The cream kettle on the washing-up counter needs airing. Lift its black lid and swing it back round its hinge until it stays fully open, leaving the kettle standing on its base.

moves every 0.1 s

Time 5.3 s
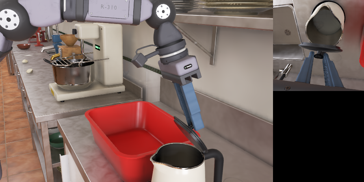C518 R536566392534594493477515596024e437504388

R518498506498496500500
R517500506499496500500
R513502505499497500500
R510502504499497500500
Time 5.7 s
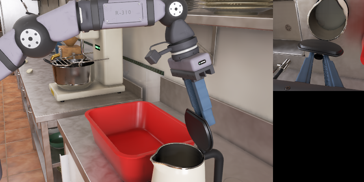C518 R543565395534594493472517595023e445513390

R507502503
R504502502500499501500
R502502501
hold
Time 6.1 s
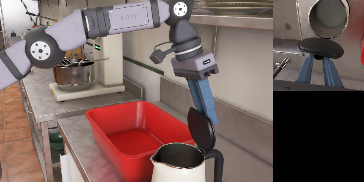C518 R545566395533594492470518594023e449519391

hold
R501502500500499500540
R501502500500500500540
R502501500500500500534
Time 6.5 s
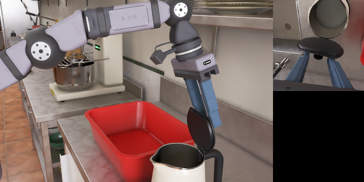C518 R545566395533594492470518593047e449519391

R501500500
R500498500
R499491501501500498500
R500482503501500497500
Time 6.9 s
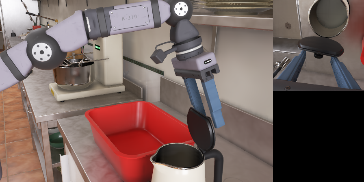C518 R545565396533594492470518594066e448518391

R499469505500500495500
R499460507500499492500
R499453508501498489500
R498452507502498487500
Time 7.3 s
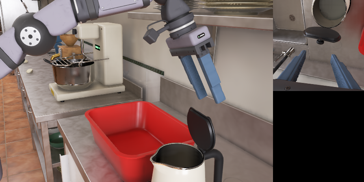C518 R545548399545589494471521593066e442509391

R499460505502499489500
R500471504501499492500
R501486503500500495500
R501495501500500498500
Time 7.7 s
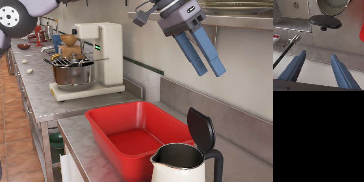C518 R545535400556583496473523593066e434501391

hold
hold
hold
hold
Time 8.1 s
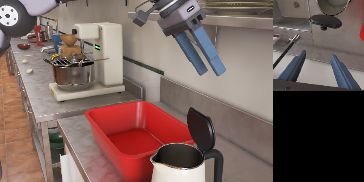C518 R545535400556583496472523593066e434501391

hold
hold
hold
hold
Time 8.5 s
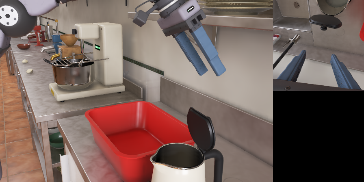C518 R545535400556583496472523593066e434501391

hold
hold
hold
hold
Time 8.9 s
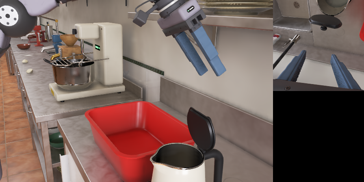C518 R545535400556583496472523593066e434501391

done
